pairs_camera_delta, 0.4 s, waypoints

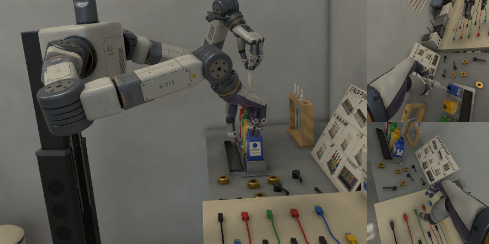R 151 33 1047, 9 96 26, 77 -23 59, 53, tips 15 13 124, 24 81 126, 7 81 125, -10 40 66, -21 39 59. L 224 -192 1429, 9 96 26, -68 -13 72, 6, tips 15 -36 125, 25 -57 126, 6 -57 125, -10 -43 56, -22 -41 51. Base. Camera 587, -9 -96 -26

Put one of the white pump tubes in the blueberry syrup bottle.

R: position x=+0 y=+0 z=+0 thumb thumb_x=+0 thumb_y=+0 thumb_z=+0 index index_x=+0 index_y=+0 index_z=-1 middle middle_x=+0 middle_y=+0 middle_z=+0 ring ring_x=+0 ring_y=+0 ring_z=-1 little little_x=+0 little_y=+0 little_z=+0 | L: position x=+13 y=+122 z=+33 rotation rx=-2.7 ry=+0.2 rz=+0.1 grip=-6 thumb thumb_x=+4 thumb_y=-13 thumb_z=-4 index index_x=-2 index_y=+9 index_z=-3 middle middle_x=+0 middle_y=+5 middle_z=-2 ring ring_x=+0 ring_y=+0 ring_z=+0 little little_x=+0 little_y=+0 little_z=+0
